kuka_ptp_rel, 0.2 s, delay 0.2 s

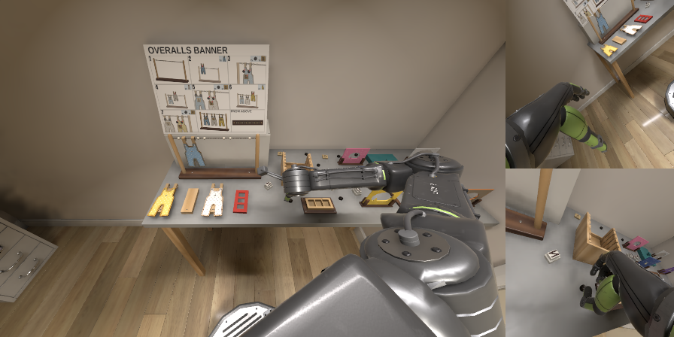R joints 48 74 -70 134 31 -99 116, 367 -357 49, 5 -1 -100, 56 -83 4, 13, tips 17 27 107, 18 67 108, 6 43 74, -10 40 66, -21 39 60. L joints 137 107 -108 104 106 -89 -32, 327 483 240, 0 -1 -100, -81 58 -1, 96, tips 15 12 123, 21 -106 124, 4 -106 125, -13 -107 122, -28 -104 102. Torso joints 439. Base. Head -30 44. Camera 91 -40 563, 63 -36 -69, -49 -87 0

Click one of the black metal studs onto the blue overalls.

R: PTP_REL {A1 -1.00, A2 -0.36, A3 -0.54, A4 -0.74, A5 -1.20, A6 0.88, A7 0.52}
R: GRIP(13.3)
